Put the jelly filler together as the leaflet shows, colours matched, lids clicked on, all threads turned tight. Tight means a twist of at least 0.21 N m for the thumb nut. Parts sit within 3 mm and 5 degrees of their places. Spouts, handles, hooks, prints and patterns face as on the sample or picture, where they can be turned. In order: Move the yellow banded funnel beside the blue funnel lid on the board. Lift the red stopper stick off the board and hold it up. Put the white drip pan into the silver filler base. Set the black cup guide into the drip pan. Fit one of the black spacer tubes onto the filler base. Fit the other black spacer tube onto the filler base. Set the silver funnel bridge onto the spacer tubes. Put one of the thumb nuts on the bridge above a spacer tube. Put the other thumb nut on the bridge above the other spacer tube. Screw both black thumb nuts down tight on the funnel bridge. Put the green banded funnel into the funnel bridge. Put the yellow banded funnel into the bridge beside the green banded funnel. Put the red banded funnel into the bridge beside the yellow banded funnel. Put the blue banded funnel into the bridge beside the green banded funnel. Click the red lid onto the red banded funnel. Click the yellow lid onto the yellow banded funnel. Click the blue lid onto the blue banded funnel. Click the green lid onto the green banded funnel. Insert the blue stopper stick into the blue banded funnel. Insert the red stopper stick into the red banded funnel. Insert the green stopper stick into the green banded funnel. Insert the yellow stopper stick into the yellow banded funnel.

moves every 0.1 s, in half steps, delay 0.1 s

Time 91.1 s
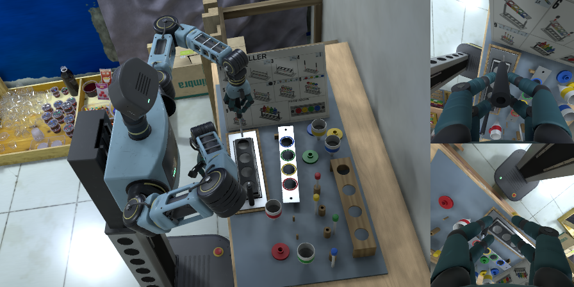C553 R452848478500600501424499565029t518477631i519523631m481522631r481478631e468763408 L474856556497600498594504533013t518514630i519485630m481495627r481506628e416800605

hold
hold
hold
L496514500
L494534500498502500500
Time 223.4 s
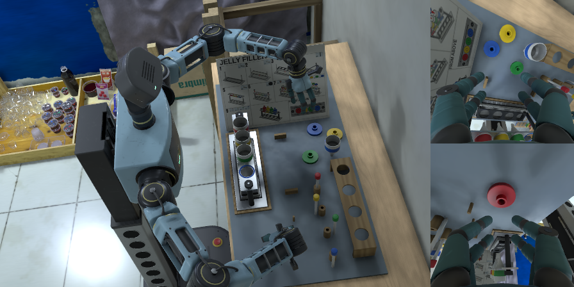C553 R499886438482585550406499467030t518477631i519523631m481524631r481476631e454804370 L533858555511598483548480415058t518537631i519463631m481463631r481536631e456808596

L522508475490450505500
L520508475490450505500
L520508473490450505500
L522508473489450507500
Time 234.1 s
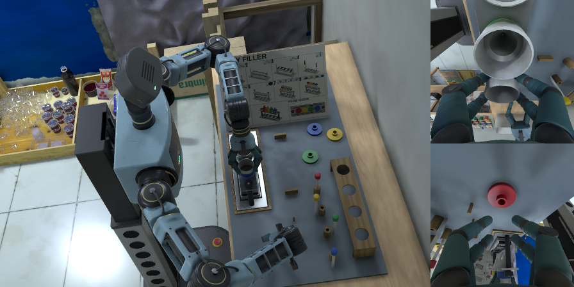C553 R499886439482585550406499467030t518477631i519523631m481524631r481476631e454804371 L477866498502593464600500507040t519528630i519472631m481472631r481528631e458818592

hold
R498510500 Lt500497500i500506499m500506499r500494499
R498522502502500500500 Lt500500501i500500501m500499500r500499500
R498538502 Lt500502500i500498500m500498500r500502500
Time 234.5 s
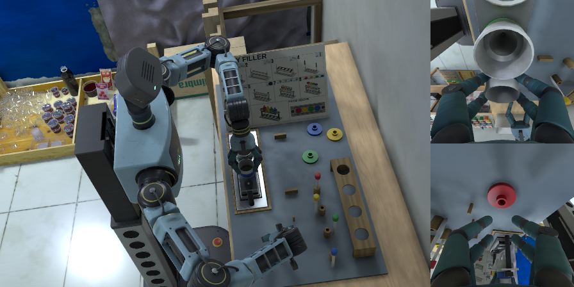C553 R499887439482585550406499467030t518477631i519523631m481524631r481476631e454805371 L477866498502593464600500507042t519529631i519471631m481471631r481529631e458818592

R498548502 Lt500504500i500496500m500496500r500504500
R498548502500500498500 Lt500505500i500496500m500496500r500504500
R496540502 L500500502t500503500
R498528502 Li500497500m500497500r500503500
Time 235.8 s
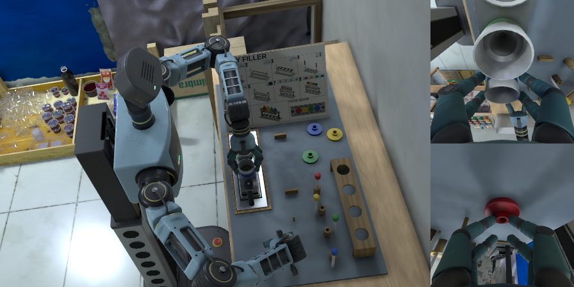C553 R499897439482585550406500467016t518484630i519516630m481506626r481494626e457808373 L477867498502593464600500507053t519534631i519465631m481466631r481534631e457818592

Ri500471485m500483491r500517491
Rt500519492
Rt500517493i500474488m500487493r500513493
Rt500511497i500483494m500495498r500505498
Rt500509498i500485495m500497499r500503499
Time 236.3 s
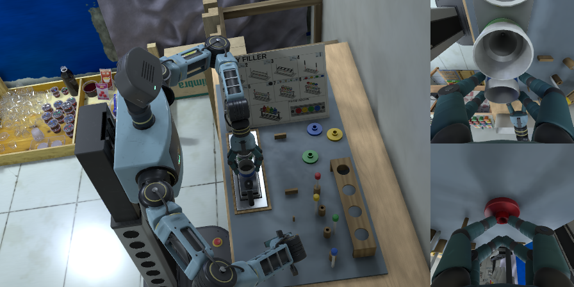C553 R499897439482585550406500467016t518484630i519516630m481506627r481495626e457808373 L477866498502593464600500507053t519534631i519465631m481466631r481534631e457818592

Rt500512496i500482493m500494497r500506497
R498492502t500515494i500478490m500489494r500511494 L498492502
R498474502t500517492i500475487m500486492r500514492 L498476502
R498446502t500515494i500477489m500488494r500511494 L500450502
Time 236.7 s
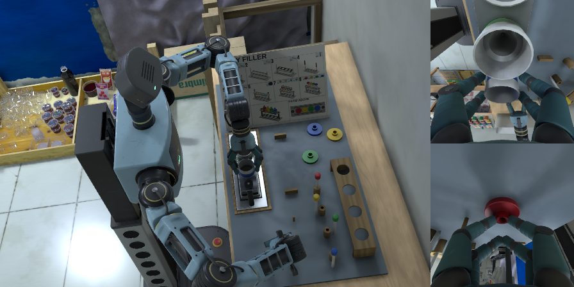C553 R499895439482585550406500467015t518485630i519516630m481506627r481495626e457808373 L477865498502593464600500507053t519534631i519465631m481466631r481534631e458818593

R498416502t500509497i500486494m500497499r500502499 L502418504500498500500
R498394502t500508498i500486495m500498500 L517408513500492498500
R498382502t500510496i500483493m500495497r500505498 L542422529500484498500
R498376504t500513495i500480491m500491495r500508496 L569456547500476498500t500489500i500511500m500511500r500489500
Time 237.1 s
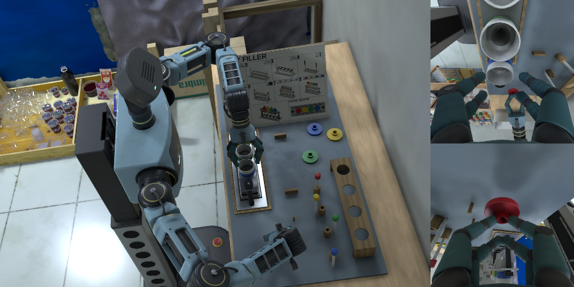C553 R499882439483585550406500467016t518484631i519516630m481507627r481494627e452804369 L480853500504593464599500511053t519534631i519465631m481465631r481534631e458812593

R497374508t500515494i500477490m500488494r500511495 L592490560502468498500t500495500i500508499m500508499r500492499
R494376524500502500500t500517493i500474488m500486493r500514493e484470493 L606516569500462496500i500504500m500504500r500496500
R487384547500506500500t500518492i500471485m500484491r500516491e496468500 L613528574500458494500t500496500i500505500m500505500r500496500
R481402577500510500500t500519491i500470484m500483490r500517490 L615536576500458494500t500495499i500507499m500507499r500494499
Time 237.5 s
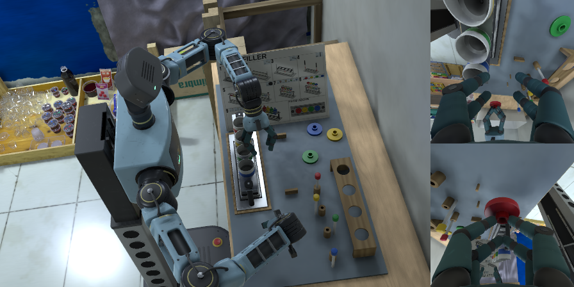C553 R499862442484585550405501469015t518484630i519516630m481506627r481495627e448799368 L496853510512593466596499529040t519528631i519472631m481473631r481527631e455811597

R473426606500514502500 L615538576498458494500t500487497i500520495m500519495r500481495
R469448628500516502500 L617538576498458494500t500497500i500505499m500504499r500496500
R467466640500518502500 L617538576496458494500t500491498i500513496m500513496r500487497
R464474646500520500500 L617538576497458492500t500504502i500492503m500492503r500507503e502506496
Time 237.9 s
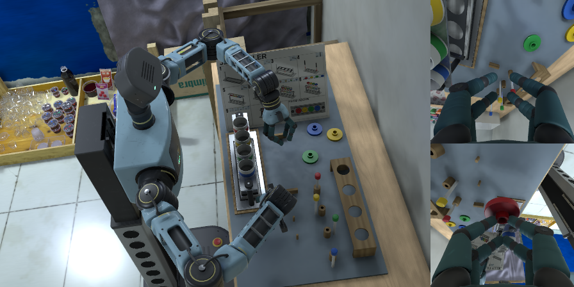C553 R495852460488586550403500476015t518485630i519516630m481506627r481495627e455795372 L515859522521592468587497550019t519519630i519485629m481484628r481516629e454813598

R462478650500520500500 L615538576495458492500r500507502
R462478650500520500500e587458584 L615538576495458492500t500506502i500490503
R462478650502520500500e584450598 L615538576493458491500
R462478650502520498500 L615538576493458489500i500498500
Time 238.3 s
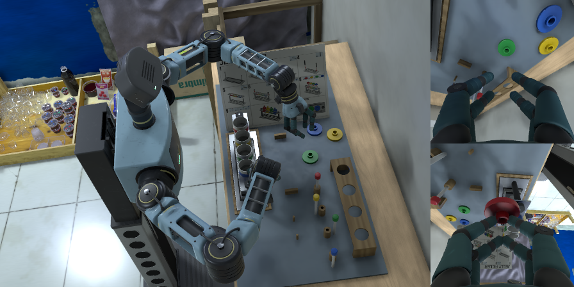C553 R489849483493586550401500487015t518485630i519516630m481506627r481495627e469789384 L534865533531591471573497568030t519523631i519477631m481477631r481522631e455815596

R462480650502520498500 L615538576491458489500
R462478650504520498500 L615538574491458489500
R462478650504520500500 L615540574489458489500
R462478650504520500500 L602550565491462491500
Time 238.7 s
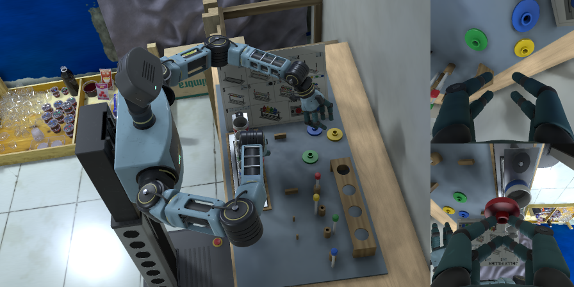C553 R484846506499586551400500498015t518485630i519516630m481506627r481495627e479780404 L552870545541587474556498583031t519523631i519477631m481477631r481523631e459818590

R462480650504520500500 L583568554493470491500
R462480650504522500500e512464655 L556574536494480494500
R462478650504522498500 L531570520
R462484642504520498500 L511556509500494496500
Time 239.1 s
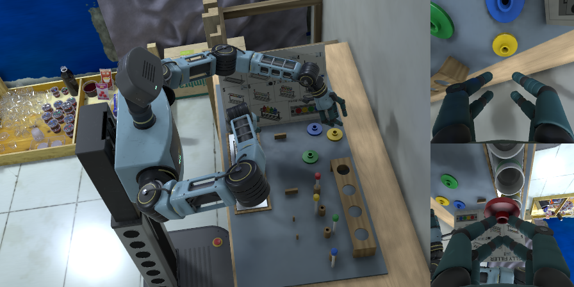C553 R478842533506586551401500511015t518485630i519516630m481506627r481495627e482774428 L564882553547585476545501589031t519523631i519477631m481477631r481523631e464822583

R465496628506518498500 L502540502
R473514600 L498524498
R482532563504508500500
R490538531
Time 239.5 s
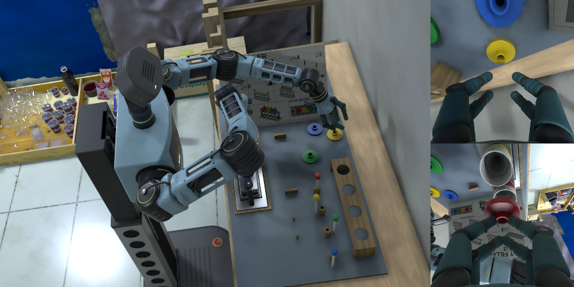C553 R474845548509585551402500518015t518485630i519516630m481506627r481495627e480774446 L564886553548585477544500590031t519523631i519477631m481477631r481523631e464824581

R495534512
R498522504t500516493i500473486m500486492r500514492
Rt500510496i500482492m500495497r500505497 L496498498
Rt500507497i500486494m500499499r500501499
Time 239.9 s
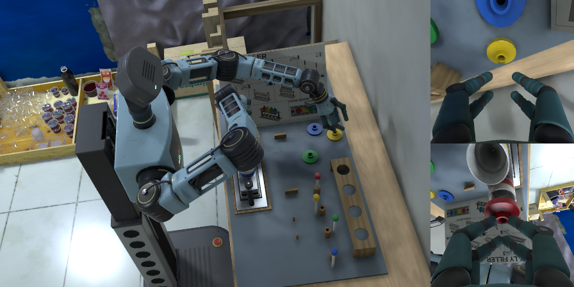C553 R474849549510585552402500518016t518484630i519516630m481506627r481495627e479776449 L564886553548585477544499590031t519523631i519477631m481477631r481523631e464824581

Rm500498499
Ri500486495
Ri500487495
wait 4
R498500494 L496496496
hold
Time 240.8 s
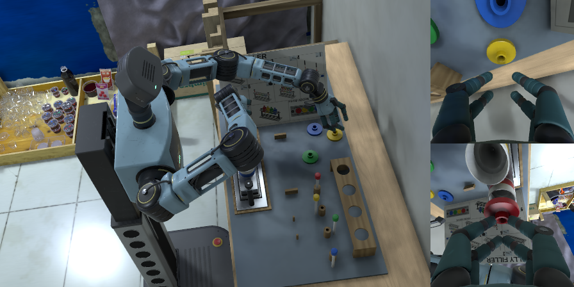C553 R474849549510585552402500518016t518483630i519516630m481507627r481494627e480776449 L564886553548585477544500590031t519523631i519477631m481477631r481523631e464824581

hold
hold
hold
R496514496502500502500
R494528494504500502500
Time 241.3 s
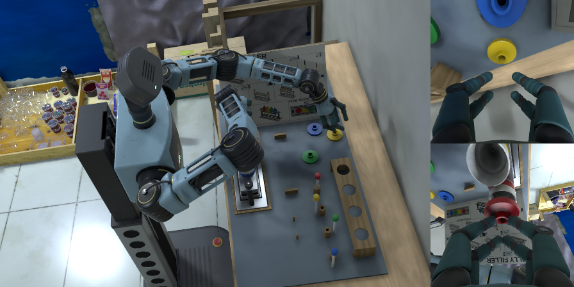C553 R474849549510585552402500518016t518483630i519516630m481507627r481494627e480776449 L564886553548585477544500590031t519523631i519477631m481477631r481523631e464824581

R494538494
R496538496
R496534498
R496530498
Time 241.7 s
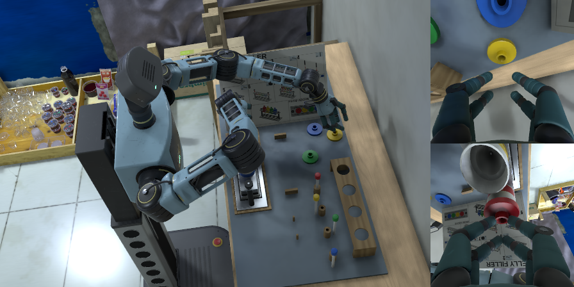C553 R474855548509584553402499518016t518483630i519516630m481507627r481494627e481779449 L564886553548585477544500590031t519523631i519477631m481477631r481523631e464824581

R498524498
R496522496t501510497i499485494m500496498r500504498e500506506
R498518496t501513496i500482493m500493497r500507497e500504506
R498510496t501515495i500479491m500490495r500510495
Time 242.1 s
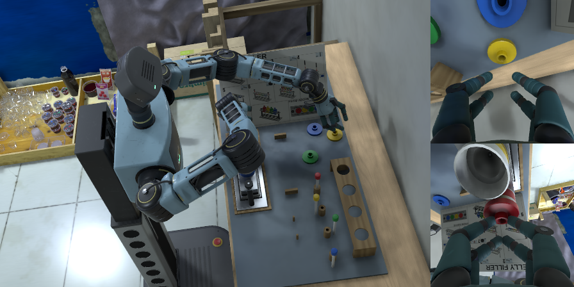C553 R474856549509584554402499518016t518483630i519515630m481507627r481494627e480779450 L564886553548585477544499590031t519523631i519477631m481477631r481523631e464824581

R498504494t501517493i500477489m500487493r500513493
R498500494t501519493i500474487m500485492r500515492
Rt501520491i500471485m500483490r500517490
R496500496
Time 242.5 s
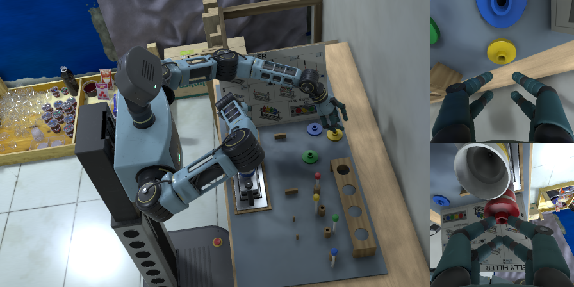C553 R474856549509584553402499518015t518484630i519515630m481506627r481495626e480779450 L564886553548585477544500590031t519523631i519477631m481477631r481523631e464824581

R496500496i500471484
hold
hold
R498500498
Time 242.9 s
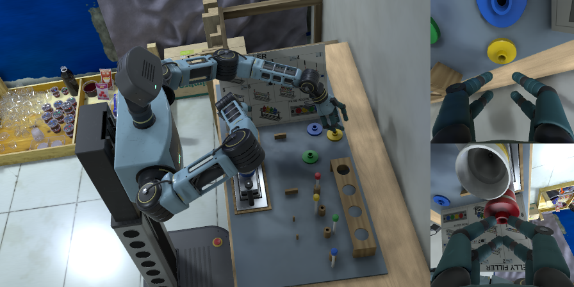C553 R474856548509584553402499518015t519484630i519515630m481506627r481495626e480779450 L564886553548585477544500590031t519523631i519477631m481477631r481523631e464824581

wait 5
Rm500484490r500516490
Rm500485490r500515490
Rt500514495i500478490m500489493r500510493 L498500496
Rt500504499i500493498m500498499r500501499 L498508496
Rt500499500i500501500m500504500r500496500 L496520496
Rt500497500i500503500m500506501r500494501 L496538498500498500500
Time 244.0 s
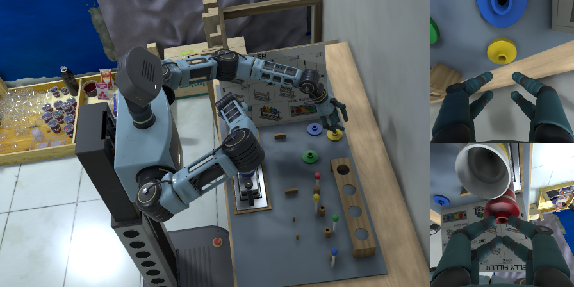C553 R474856548509584553402499518017t518483630i519516631m481507627r481493626e480779450 L564888553548585477544500590031t519523631i519477631m481477631r481523631e464825580

Rt500496500i500504500m500506501r500494501 L496548498
Rr500496501 L496548498
R498498498m500502500r500499500 L496538496
R498494498t500498500i500502500m500502500r500498500 L496526498
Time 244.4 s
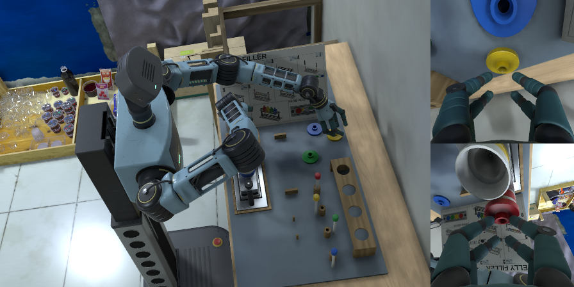C553 R474856548509584553402499518024t518480630i519520630m481513627r481488627e480779450 L564895553548585477543500590031t519523631i519477631m481477631r481523631e464828577

R496492498r500499500 L496518498
Rt500500501m500505502r500494502
Rt500500501i500501500m500507503r500492503
Rt500499501m500507503r500492503 L498500498500500502500
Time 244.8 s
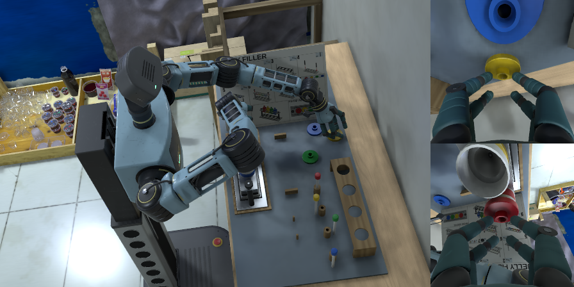C553 R474855548509584553402499518026t518479631i519521630m481518629r481483629e480778450 L564897553548585477543500590031t519524631i519477631m481477631r481523631e465829576

Ri500501500m500505502 Lt500493500i500507500m500508500r500494500
Rm500503501r500496501 Lt500488500i500512500m500512500r500489500
Ri500501501m500502501r500498501 L496500498500500500500t500495499i500507498m500507498r500494499
Rr500498501 Lt500488495i500518492m500518492r500482493
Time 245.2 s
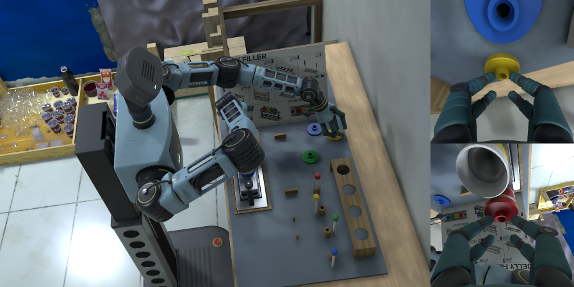C553 R474855548509584553402499518028t518478631i519522631m481522631r481478631e480778450 L564897553548585477543500590019t518518631i519483631m481486630r481515630e465828576

L496502498t500482491i500528485m500525486r500475487
Lt500480491i500529485m500525486r500475486
Lt500484493i500525487m500514492r500486492
Lt500482492i500528486m500516491r500484491
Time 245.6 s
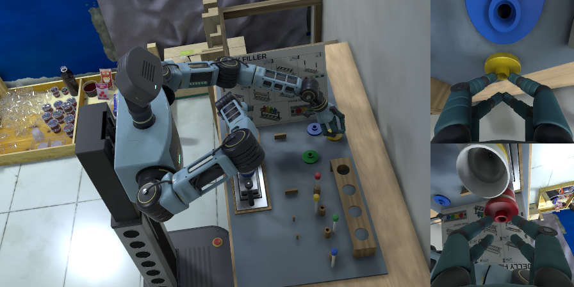C553 R474855548509584553402499518029t518478631i519522631m481522631r481477631e480778450 L564897553547585477543500590015t518516630i519485630m481495626r481506626e465828576

hold
Li500528485r500483490
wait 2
R498484498 L496482498
R500468494 L492464495500502500500
R510458477498498500500 L477440490502510500500t500485494i500524488m500513493r500487493
R519460453494496500500t500499500i500501500m500501500r500499500 L453428485506518504500t500491497i500516494m500505498r500495498
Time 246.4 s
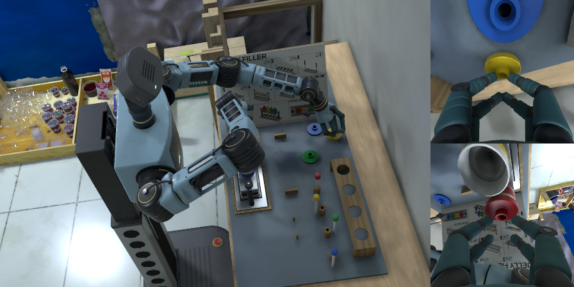C553 R474852548509584553402499518029t518478631i519522631m481522631r481477631e480777448 L563893552547585477544500590015t518516630i519485630m481495626r481506626e464827579

R535474422490492497500 L425426479508530507500t500492497i500513495m500502499r500498499
R551488397486490497500t500499500 L406430472510538507500t500490496i500516493m500506497r500494497
R560500382482488497500m500501500 L394434469507544509500t500488495i500520491m500509495r500491495
R565506372482486497500 L388436468507546509500t500486494i500523489m500512493r500488493
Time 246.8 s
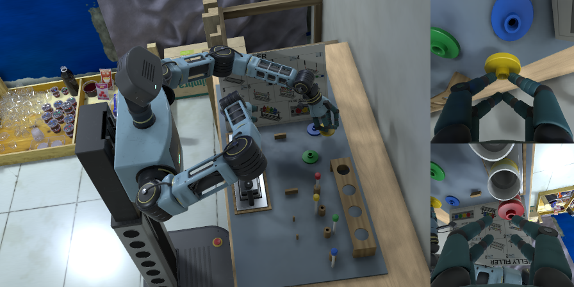C553 R480849536508587549401501514030t518477631i519523631m481523631r481477631e482776435 L553884549541587474557498582016t518516630i519484630m481494627r481507627e458822590

R565508370480486497500 L386436468505548508500t500484493i500526487m500514492r500485492
R565508368480486497500 L386436468505548508500t500482492i500528485m500517490r500483490
R563510368480486497500 L386436468504550506500
R565510368480486497500e484508409 L388436468502550506500
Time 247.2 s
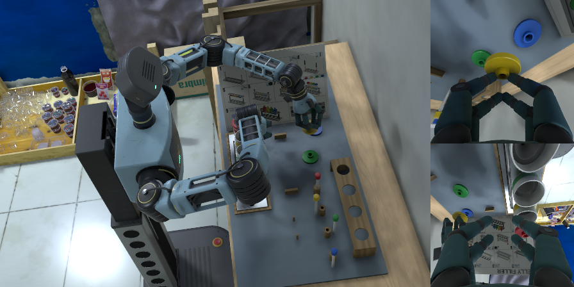C553 R492850514506591540400504506031t518477631i519523631m481524631r481476631e482778418 L533873544530590467577498563015t518515630i519485630m481495626r481506626e450818599

R565510368480486497500 L388438466500550506500i500528485
R565508368480484497500 L386438466500550506500
R565508368480484497500 L386438466498550506500
R565508368480484499500 L386438466496550504500
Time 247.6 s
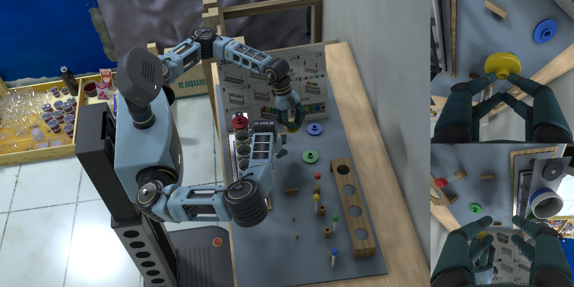C553 R503851493505595532400506497031t518477631i519523631m481524631r481476631e479780405 L516863539518590461591499541015t518515630i519485630m481495626r481506626e443815605

R567510368480486499500 L388438468494550504500
R567510368480486499500 L388438468494548502500
R567510368480486499500 L388438468492548501500
R565510368480484499500 L388436468492548501500
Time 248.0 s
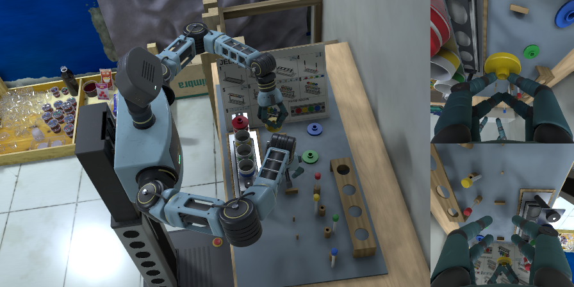C553 R512853476503597524401506489031t518477631i519523631m481524631r481476631e475783395 L500855534508589456598500520015t518515630i519485630m481495626r481506626e437811609

R567510366482484501500e482510467 L388438468490548501500e471476516
R567510368482484501500 L392442469488548501500
R567508368482486501500 L402458471488542501500
R565508368480486501500 L417476476490536499500
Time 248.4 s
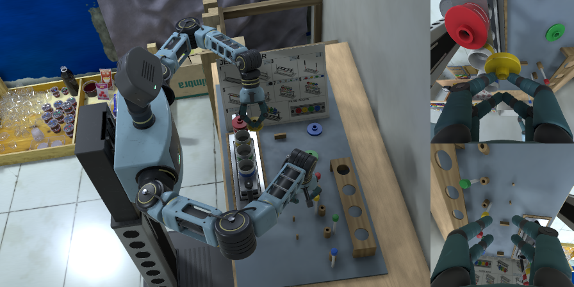C553 R523854455501599515402504480031t518477631i519523631m481524631r481476631e472784390 L483845529497587451600501495015t518515630i519485630m481495626r481506626e432808611

R565508368480486501500 L443504484492524499500
R565510370480484501500 L466526492
R558518384482486501500 L484532495t501485494i499525487m500513493r500487493
R549526401486488501500 L492528497498504502500t501492497i499517493m500504498r500495498
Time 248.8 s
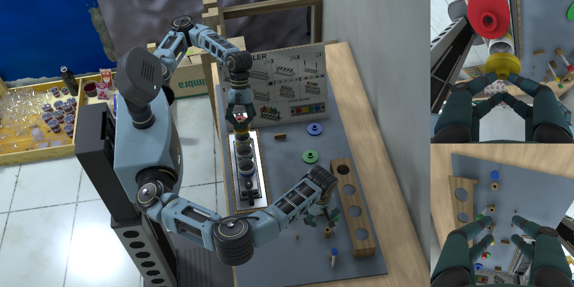C553 R534856435500600506404501472031t518477631i519523631m481524631r481476631e472787389 L474846527491585449598500482015t518515630i519485630m481495626r481506626e429808612

R533536434490492499500 Lt500494499i499513495m500501500r500499500
R517540461 Li499513495
R507536482 Lt500493498i499512495
R500526494 Li499512495
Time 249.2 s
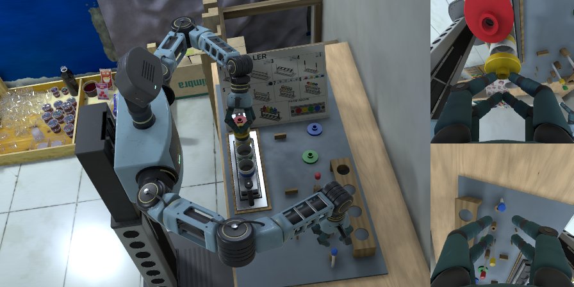C553 R539861424499600501405499467031t518477631i519523631m481524631r481476631e473790389 L474849526490585448598500481016t518517631i519485630m481494627r481507627e429809612

R500516498
hold
hold
hold
